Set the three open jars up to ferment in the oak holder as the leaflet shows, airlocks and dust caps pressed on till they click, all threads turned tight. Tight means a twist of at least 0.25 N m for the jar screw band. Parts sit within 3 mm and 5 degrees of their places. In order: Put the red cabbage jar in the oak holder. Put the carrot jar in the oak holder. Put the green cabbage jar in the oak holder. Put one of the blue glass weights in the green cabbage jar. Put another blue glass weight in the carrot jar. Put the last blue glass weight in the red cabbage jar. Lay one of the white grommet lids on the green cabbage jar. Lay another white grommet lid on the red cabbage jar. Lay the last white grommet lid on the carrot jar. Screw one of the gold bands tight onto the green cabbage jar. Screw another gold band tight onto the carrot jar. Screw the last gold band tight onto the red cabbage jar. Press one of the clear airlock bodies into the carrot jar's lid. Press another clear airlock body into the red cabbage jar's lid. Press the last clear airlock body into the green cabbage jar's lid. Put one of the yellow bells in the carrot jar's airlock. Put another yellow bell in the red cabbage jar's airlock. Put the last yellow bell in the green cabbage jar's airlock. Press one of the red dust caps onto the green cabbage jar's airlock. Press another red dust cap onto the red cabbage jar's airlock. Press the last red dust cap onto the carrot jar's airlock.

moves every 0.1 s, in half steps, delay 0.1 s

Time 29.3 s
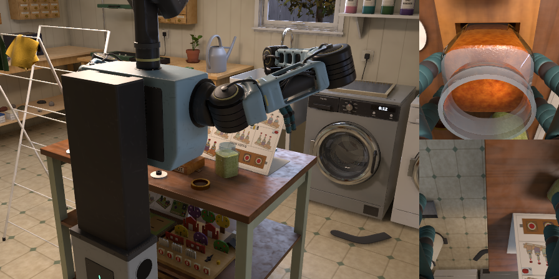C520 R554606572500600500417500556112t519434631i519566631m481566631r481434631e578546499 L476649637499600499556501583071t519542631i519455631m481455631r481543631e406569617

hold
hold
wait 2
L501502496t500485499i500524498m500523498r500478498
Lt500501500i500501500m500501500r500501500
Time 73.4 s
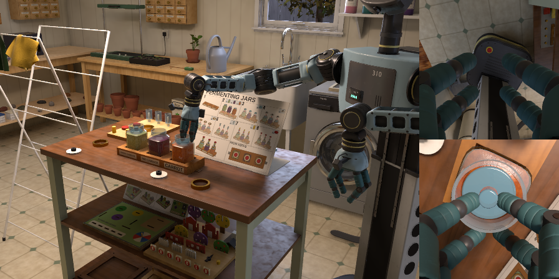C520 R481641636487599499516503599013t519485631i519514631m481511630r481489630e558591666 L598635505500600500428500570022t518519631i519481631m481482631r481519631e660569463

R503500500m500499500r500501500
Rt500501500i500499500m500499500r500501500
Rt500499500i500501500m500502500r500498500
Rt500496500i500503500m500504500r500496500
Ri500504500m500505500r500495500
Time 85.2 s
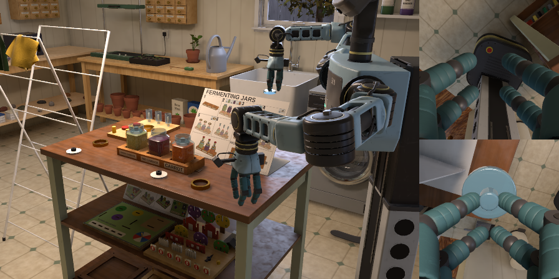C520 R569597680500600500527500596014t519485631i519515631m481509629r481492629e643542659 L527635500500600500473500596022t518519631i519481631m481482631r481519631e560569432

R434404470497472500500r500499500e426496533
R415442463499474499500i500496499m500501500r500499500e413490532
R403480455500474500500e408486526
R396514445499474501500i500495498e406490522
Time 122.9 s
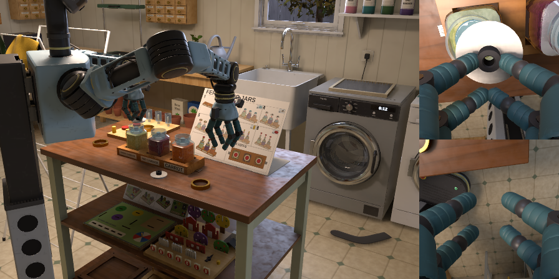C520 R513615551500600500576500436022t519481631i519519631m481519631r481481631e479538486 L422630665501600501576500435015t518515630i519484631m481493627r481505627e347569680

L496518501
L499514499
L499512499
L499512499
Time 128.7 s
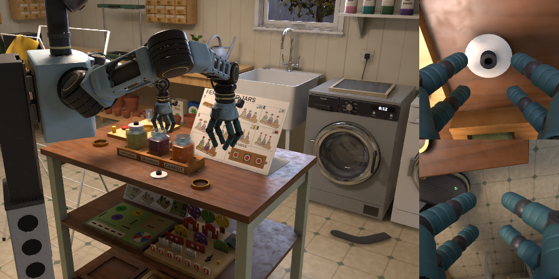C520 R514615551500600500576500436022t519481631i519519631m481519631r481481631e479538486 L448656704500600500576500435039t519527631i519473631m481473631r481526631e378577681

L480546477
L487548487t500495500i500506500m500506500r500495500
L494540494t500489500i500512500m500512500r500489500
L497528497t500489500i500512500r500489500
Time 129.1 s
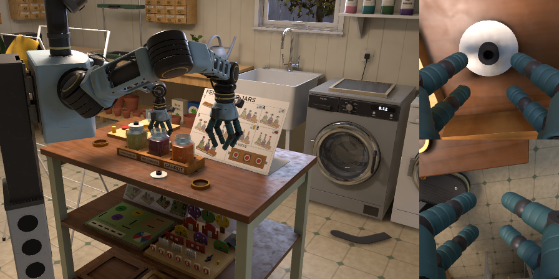C520 R513615551500600500576500436022t519481631i519519631m481519631r481481631e479538486 L445664700500600500576500435037t519526631i519474631m481474631r481526631e377578681

Lt500498499i500504499m500503499r500497499
L499504496t500494498i500510497m500510497r500490497
Lt500490496i500516493m500515494r500485494
Lt500487496i500519492m500518493r500482493
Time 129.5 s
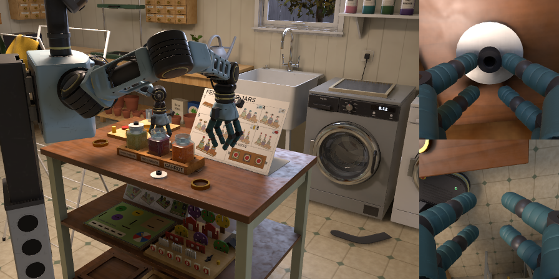C520 R513615551500600500576500436022t519481631i519519631m481519631r481481631e479538486 L445667700500600500576500436019t519518630i519483630m481484630r481516630e377580681

L499500499m500512495r500488495
L499498499i500518493
L499484499
L499464499
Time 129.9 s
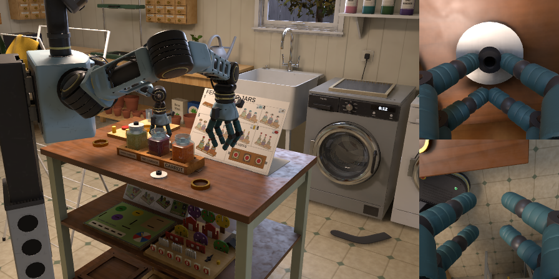C520 R514615551500600500576500436022t519481631i519519631m481519631r481481631e479538486 L445667700500600500576500435015t519516630i519485630m481494627r481506627e377580681

L497430494500506500500
L496402490500512500500
L490380479500520500500
L486374466500524500500
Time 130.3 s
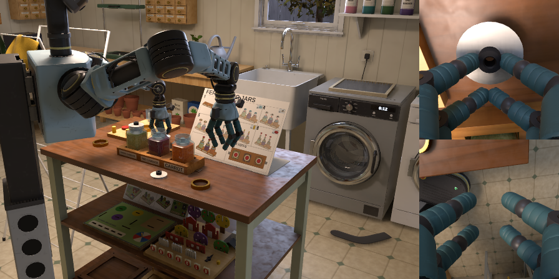C520 R514615552500600500576500436022t519481631i519519631m481519631r481481631e479538486 L445657699500600500574500433015t519516630i519485630m481494627r481506627e374576682

L479380445500528500500
L474392425500528500500
L468412405499528501500
L463434391499526501500
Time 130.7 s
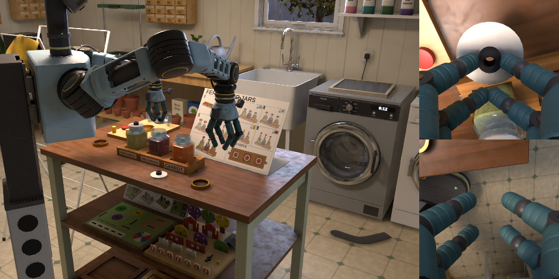C520 R513615551500600500576500436022t519481631i519519631m481519631r481481631e479538486 L442636691502600501563500422015t519516630i519485630m481494627r481506627e365570683

L461454389499522501500
L463470399499516501500
L472486423
L482498450497504503500
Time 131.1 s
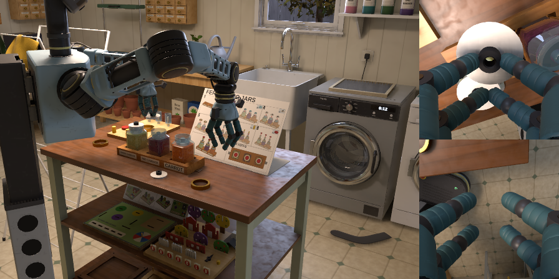C520 R513615551500600500576500436022t519481631i519519631m481519631r481481631e479538486 L435627672502600502552500414015t519516630i519485630m481494627r481506627e358568682

L492504474
hold
hold
L497498497
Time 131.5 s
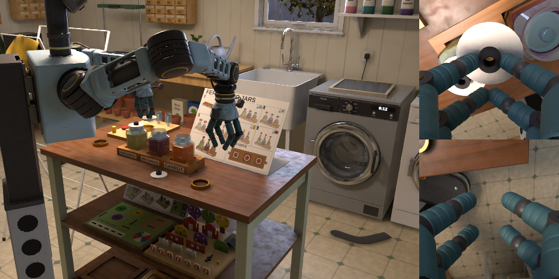C520 R514615551500600500576500436022t519481631i519519631m481519631r481481631e479538486 L433627666501600501550500413015t519516630i519485630m481494627r481506627e358568682

hold
L499498496
L507500487
Re500500503 L519502473e530494504
L537506452
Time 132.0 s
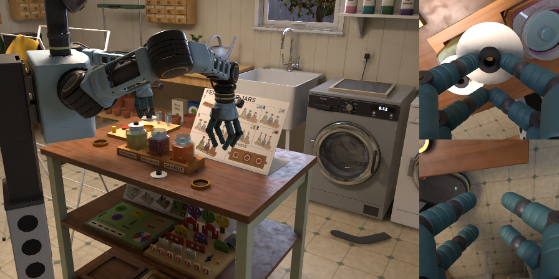C520 R513615551500600500576500436022t519481631i519519631m481519631r481481631e479538486 L434627666501600500550500413015t519516630i519485630m481494627r481506627e358568682

L550510434503500500500
L551516430
L544522440
L527522462
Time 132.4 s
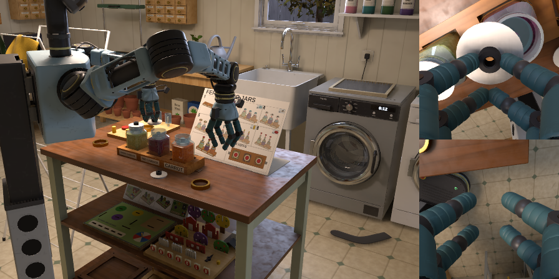C520 R514615551500600500576500436022t519481631i519519631m481519631r481481631e479538486 L441629656500600501550501413015t519516630i519485630m481494627r481506627e370568683

L510522482
L500518494
L497514500
L497512500
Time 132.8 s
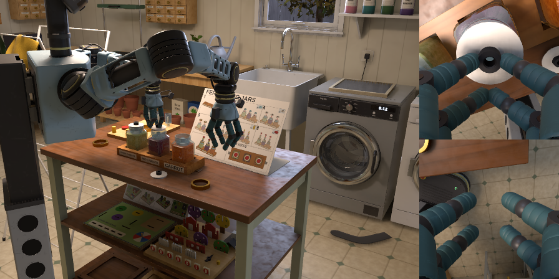C520 R514615551500600500576500436022t519481631i519519631m481519631r481481631e479538486 L445633651500600501550501413015t519516630i519485630m481494627r481506627e376569682

L499510499
L499510499
L499510499
hold
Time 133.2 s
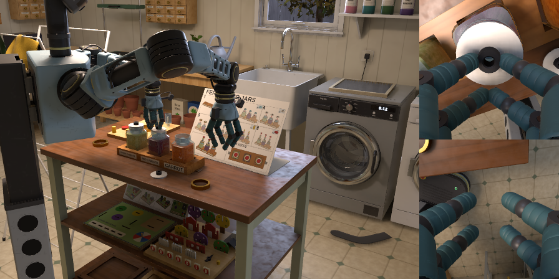C520 R513615551500600500576500436022t519481631i519519631m481519631r481481631e479538486 L445634651501600501550501413015t519515630i519484631m481494627r481506627e376570682

hold
hold
L499504501
L499500501
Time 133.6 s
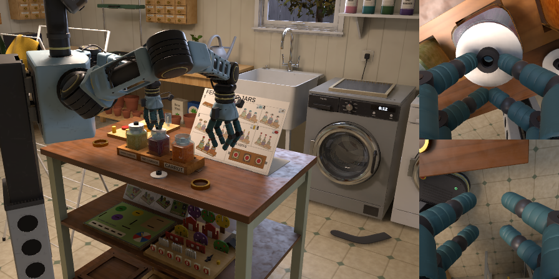C520 R513615551500600500576500436022t519481631i519519631m481519631r481481631e479538486 L445635651501600501550500413015t519514629i519483631m481494627r481506627e375570682

Lt500492498i500521491
L499500501
L499504501
L499508501
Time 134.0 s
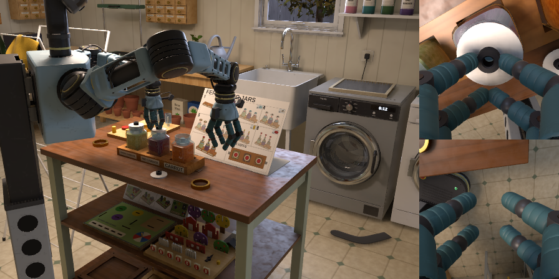C520 R514615551500600500576500436022t519481631i519519631m481519631r481481631e479538486 L445635651501600501550500413015t519515630i519484631m481494627r481506627e376570682

L499504499t500489496i500519491
L497502497
L497500497
hold
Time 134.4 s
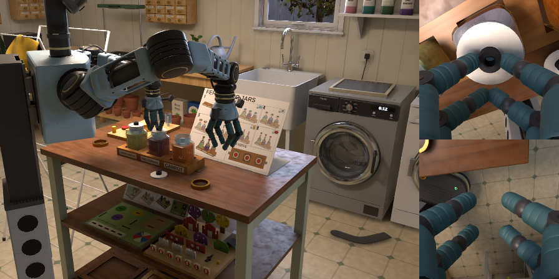C520 R513615551500600500576500436022t519481631i519519631m481519631r481481631e479538486 L445636651501600501550501413015t519516630i519485631m481494627r481506627e376570682

hold
Lt500494498i500510496m500504498r500496498
Lt500499500i500499500m500501500r500501500
Lt500502500i500498500m500498500r500502500
Lt500504500i500496500m500496500r500504500
Lt500508500i500493500m500490502r500510502
Lt500508500i500492500m500488503r500512503
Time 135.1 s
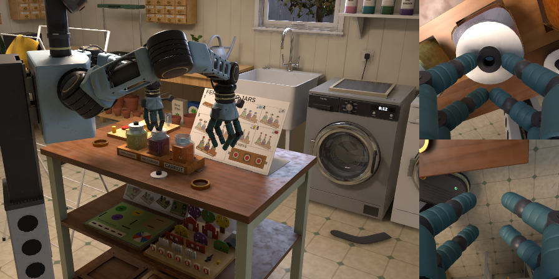C520 R514615551500600500576500436022t519481631i519519631m481519631r481481631e479538486 L445636651501600501550501413020t519518630i519482631m481492627r481508627e376570682

L499500499t500508500i500493500m500488503r500511503
Lt500506501i500495500r500508502
L499492499i500496500m500495501r500505501
L499480499t500500501i500501500m500499501r500501501
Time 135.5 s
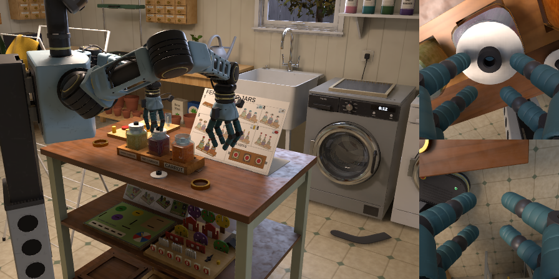C520 R514615551500600500576500436022t519481631i519519631m481519631r481481631e479538486 L445636651501600501550501413036t519527630i519475631m481480630r481520630e376570682

L499466496t500499500
L500454489i500501500m500498500r500502500
L504456470i500499500m500496500r500504500
L513470442i500498500m500495500r500505500e545488495
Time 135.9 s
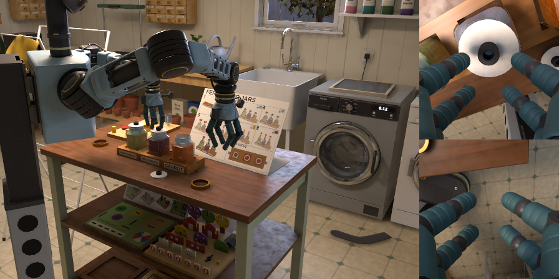C520 R514615551500600500576500436022t519481631i519519631m481519631r481481631e479538486 L445631651501600501550501413036t519527631i519475631m481478631r481522631e376569682

L519492414e569494488
L525512394e586500479
L525530386499500501500e595510471
L526546387e595516465
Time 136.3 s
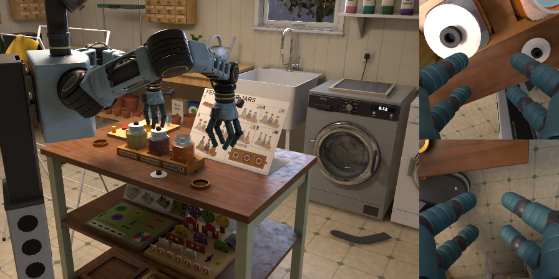C520 R513615551500600500576500436022t519481631i519519631m481519631r481481631e479538486 L449628638500600502550501413038t519527631i519473631m481473631r481526631e386568680

L521564398497500500500e584532462
L518582412e571544461
L512592435e554544466
L506592458e536544473
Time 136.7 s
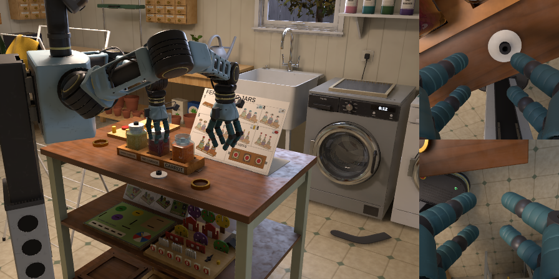C520 R514615551500600500576500436022t519481631i519519631m481519631r481481631e479538486 L453638619499600501550501413038t519527631i519473631m481473631r481527631e401572674

L503580477
L500558492
L497534497
L496516501499500499500
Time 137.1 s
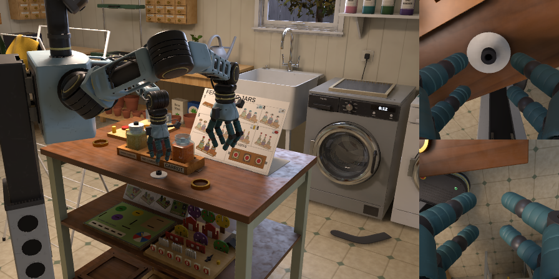C520 R514615551500600500576500436022t519481631i519519631m481519631r481481631e479538486 L455653614500600501550501413038t519527631i519473631m481473631r481527631e407579670

hold
hold
hold
L493504496
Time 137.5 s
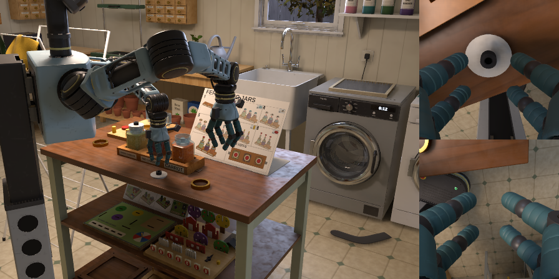C520 R514615551500600500576500436022t519481631i519519631m481519631r481481631e479538486 L454655614500600500550500413038t519527631i519473631m481473631r481527631e406580670

L486512491
L475528486
L470542484
L475548488
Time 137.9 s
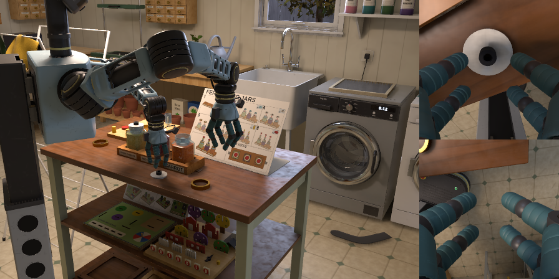C520 R514615551500600500576500436022t519481631i519519631m481519631r481481631e479538486 L452658612500600500550500413038t519527631i519473631m481473631r481527631e406581670

L484548493t500494500i500505500m500506500r500495500
L492538497t500488500i500511500m500512500r500489500
L496528499t500488500i500511500r500489500
L497514500t500498499i500504499m500503499r500496499
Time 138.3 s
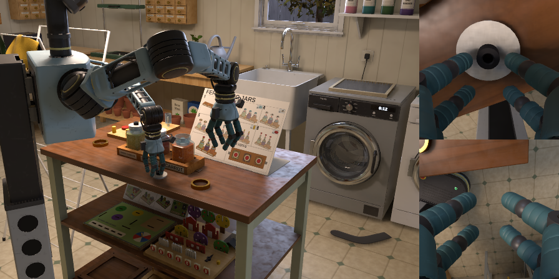C520 R514615551500600500576500436022t519481631i519519631m481519631r481481631e479538486 L449666611500600500550500413024t519519631i519479631m481480631r481520631e406585668

Lt500494498i500510497m500510497r500490497
Lt500490496i500517494m500516494r500484494
Lt500487496i500519493m500518493r500482493
Lr500488495
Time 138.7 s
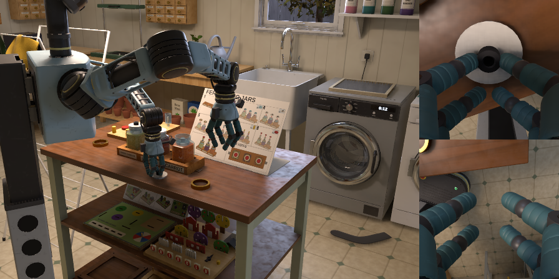C520 R514615551500600500576500436022t519481631i519519631m481519631r481481631e479538486 L449667611500600500550500413015t519515630i519484630m481493627r481508627e406586668

L497498500t500488496i500518493
L499486501
L500466500500504500500
L504434501500512500500
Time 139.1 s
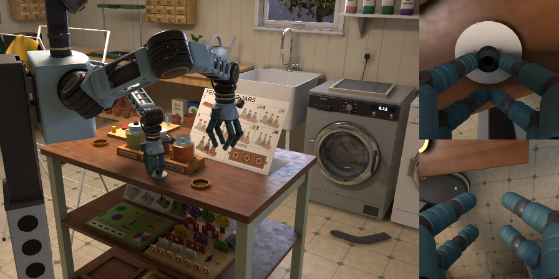C520 R514615551500600500576500436022t519481631i519519631m481519631r481481631e479538486 L449666611500600500550500413015t519515630i519484630m481494627r481506627e406586668

L508406503500524500500
L518386507500538500500t500489496m500507497r500493497
L531380512500548500500
L549382516500554500500
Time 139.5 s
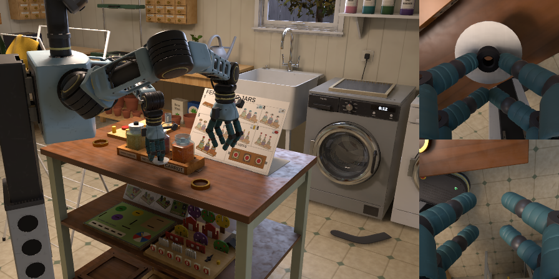C520 R514615551500600500576500436022t519481631i519519631m481519631r481481631e479538486 L452650612501600500535500406015t519515630i519484630m481494627r481506627e406579670

L563392522500552500500t500490496i500517493m500506497r500494497
L572410522500544500500
L572430522500534500500e527464482
L558454519500520500500
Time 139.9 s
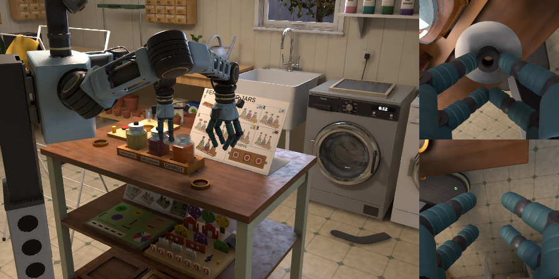C520 R514615551500600500576500436022t519481631i519519631m481519631r481481631e479538486 L463632615501600500506500400015t519515630i519484630m481494627r481506627e408570670

L539472514
L518488507
L507494504
hold
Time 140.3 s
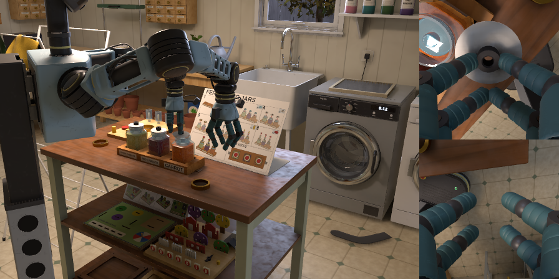C520 R514615551500600500576500436022t519481631i519519631m481519631r481481631e479537486 L470627617500600500500500400015t519515630i519484630m481494627r481506627e412567667

hold
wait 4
L496500501
hold
hold
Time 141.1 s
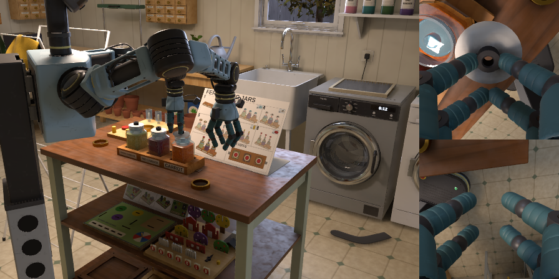C520 R514615551500600500576500436022t519481631i519519631m481519631r481481631e479537486 L470627618501600500500500400015t519515630i519484630m481494627r481506627e412567667

hold
L497500514
L498502533
L498506561501500499500
L498510581
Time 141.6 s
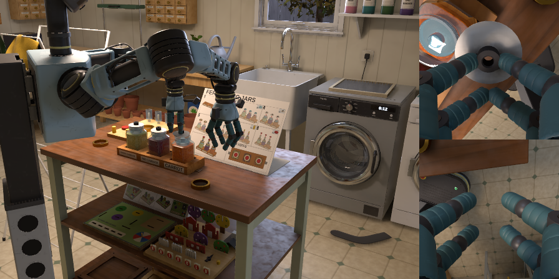C520 R514615551500600500576500436022t519481631i519519631m481519631r481481631e479537486 L470627620501600500500500400015t519515630i519484630m481494627r481506627e410567668

L497516585503500500500
L498522572
L498524544
L498522521
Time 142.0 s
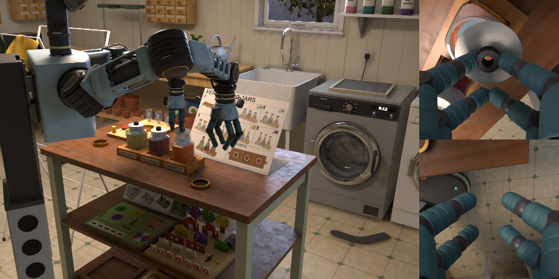C520 R514615551500600500576500436022t519481631i519519631m481519631r481481631e479537486 L470630634501600501500501400015t519515630i519484630m481494627r481506627e404568672

L497516506
L497512500
L499512499
L499512499
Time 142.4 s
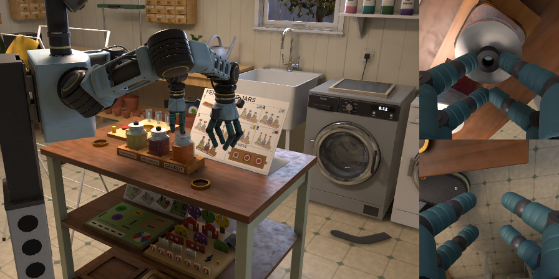C520 R514615551500600500576500436022t519481631i519519631m481519631r481481631e479537486 L470633636500600501500501400015t519515630i519484630m481494627r481506627e403569673

L499510499
L497506500
L497504500
hold
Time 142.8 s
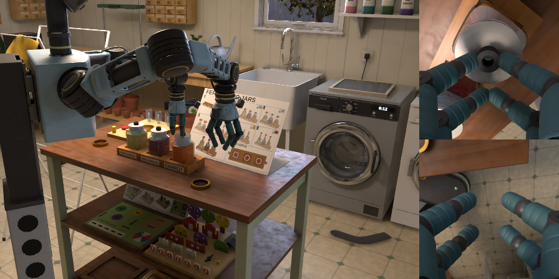C520 R514615551500600500576500436022t519481631i519519631m481519631r481481631e479537486 L471635636500600501500501400015t519515630i519484630m481494627r481506627e404570673

hold
Lt500495498i500509497m500503499r500497499
Lt500501500i500501500m500499500r500499500
Lt500502500i500498500m500498500r500502500
Lt500504500i500496500m500496500r500504500
Lt500507500i500492500m500490501r500511501
Lt500509500i500491500m500488502r500513502
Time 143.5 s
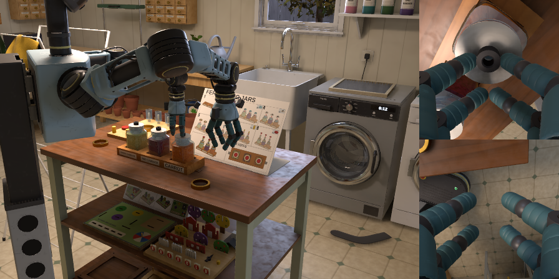C520 R514615551500600500576500436022t519481631i519519631m481519631r481481631e479537486 L470636636501600501500501400021t519518630i519481631m481491628r481509627e404570673

Lt500509501i500491501m500489503r500512503
Lt500507501i500493500m500492502
L497492500r500505501
L497478500t500501501i500501500m500496501r500503501
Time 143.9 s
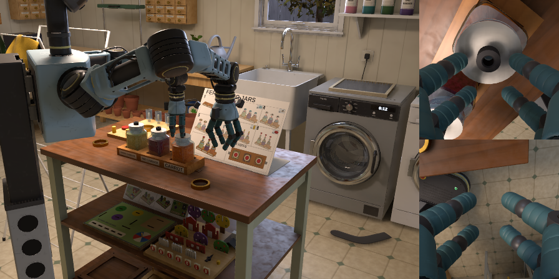C520 R514615551500600500576500436022t519481631i519519631m481519631r481481631e479537486 L470636636501600501500501400038t519526631i519472631m481479630r481522630e404570673

L496456501t500502501i500500501m500496501r500504501
L490434504t500509501i500492501m500488501r500512501
L472426517500494500500t500517500i500483501m500479501r500521501
L446428534500486500500t500518500i500482500m500478500r500522500
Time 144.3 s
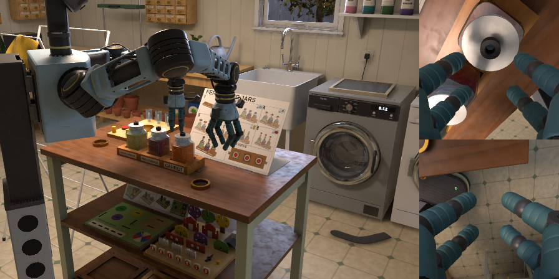C520 R514615551500600500576500436022t519481631i519519631m481519631r481481631e479537486 L470627637501600501500501400049t519533632i519468632m481471632r481529631e403568673

L420444550500478500500t500512499i500487499
L402464563499470501500
L393482571499464501500
L389498573500460503500
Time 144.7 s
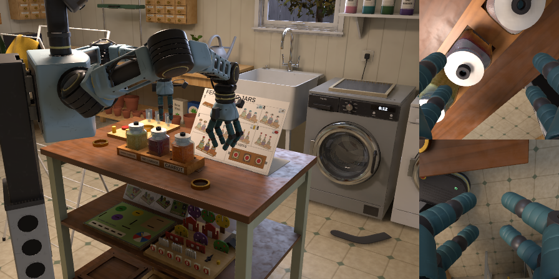C520 R514615551500600500576500436022t519481631i519519631m481519631r481481631e479537486 L456618646502600501514501401079t519548631i519453631m481453631r481547631e389564679

L389506573500458503500
L388514571500454503500
L389518573499452501500
L389522570499450501500
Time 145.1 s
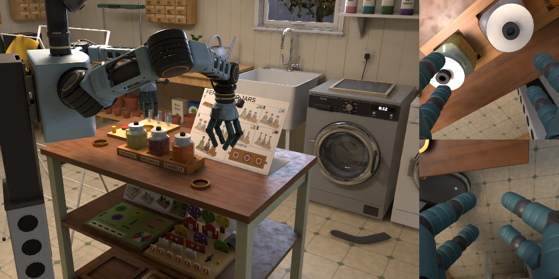C520 R514615551500600500576500436022t519481631i519519631m481519631r481481631e479537486 L437619659501600501539500408080t519548631i519452631m481452631r481548631e366566683

L391526571500448503500
L389528570500448503500e384512462
L392530570500448503500e390512454
Re500506500 L392532570500450503500e399514448
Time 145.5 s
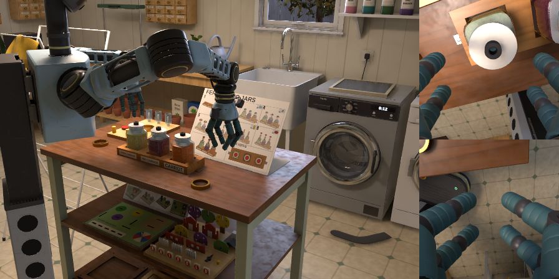C520 R513615551500600500576500436022t519481631i519519631m481519631r481481631e479538486 L418624672501600500566499425080t519548631i519452631m481452631r481548631e343567678

L393536568500450503500e409510444
L393540568501452501500e418508443
L395546567501454501500e431504444
L396550566501458501500e444502449
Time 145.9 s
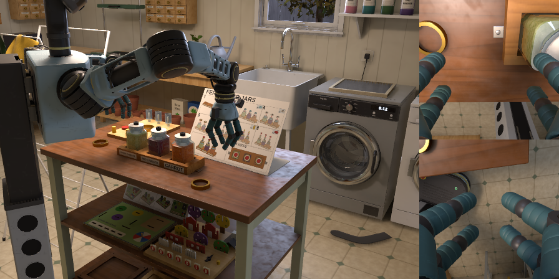C520 R513615551500600500576500436022t519481631i519519631m481519631r481481631e479538486 L399631684501600500585499448080t519548631i519452631m481452631r481548631e326569668

L402558563501462501500e458500457
L408568557501466501500e466496466
L420576550501474501500e482500479
L437580539501482501500
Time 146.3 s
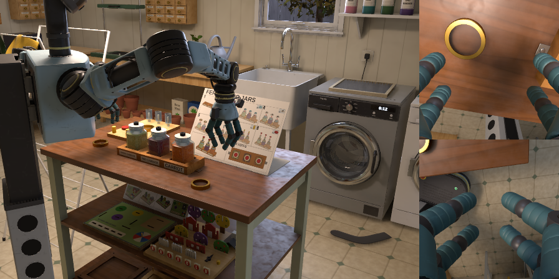C520 R513615551500600500576500436022t519481631i519519631m481519631r481481631e479538486 L382642695500600500595500468080t519548631i519452631m481452631r481548631e317570660

L459570524
L477556511
L490534504
L497516500
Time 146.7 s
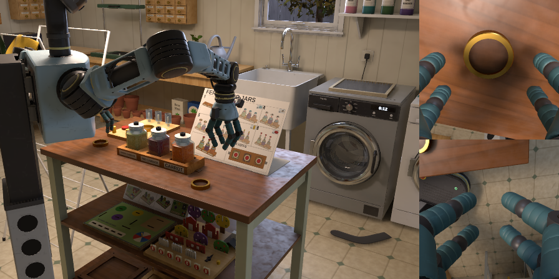C520 R513615552500600500576500436022t519481631i519519631m481519631r481481631e479538486 L375654700500600500597500474080t519548631i519452631m481452631r481548631e317570660

hold
hold
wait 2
L500498497
L501498496
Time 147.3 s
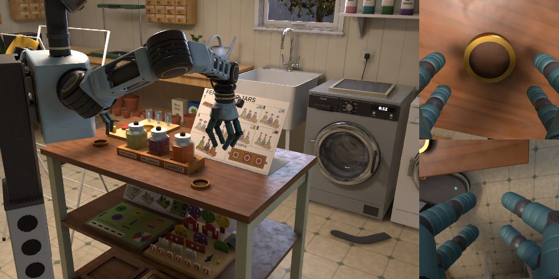C520 R513615551500600500576500436022t519481631i519519631m481519631r481481631e479538486 L375655700500600500596500474080t519548631i519452631m481452631r481548631e317570660

hold
hold
hold
L499512496
L496528493
